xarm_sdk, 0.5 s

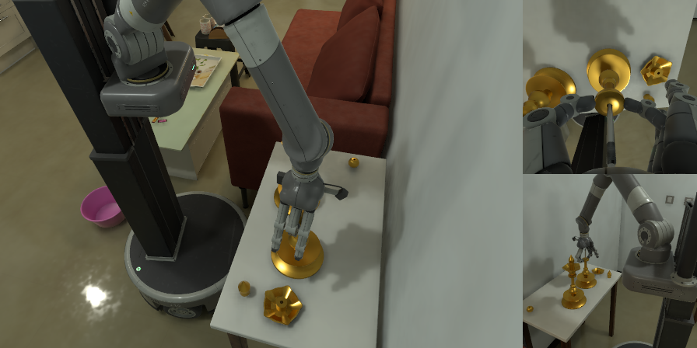R 499 -306 912, -1 -2 -100, -32 -95 2, 43, tips 0 -35 158, 30 100 174, 0 32 160, -30 100 174. Base. Camera 466 -830 1672, -8 66 -74, 100 8 -4
arm.set_servo_cartesian([499.4, -306.3, 912.3, 179.0, 0.4, -18.5])
arm.set_gripper_position(240)
arm.move_thumb(0.0, -34.8, 158.1)
arm.move_index(30.3, 100.4, 174.4)
arm.move_middle(0.0, 31.5, 160.0)
arm.move_ring(-30.3, 100.4, 174.4)
base.move(0.0, 0.0, 0.0)

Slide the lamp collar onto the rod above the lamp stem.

arm.set_servo_cartesian([499.8, -306.8, 909.4, 178.9, 0.2, -18.5])
arm.set_gripper_position(454)
arm.move_thumb(0.0, -63.2, 177.6)
arm.move_index(30.3, 113.3, 166.2)
arm.move_middle(0.0, 61.2, 178.7)
arm.move_ring(-30.3, 113.3, 166.2)
base.move(0.1, 0.0, 0.0)
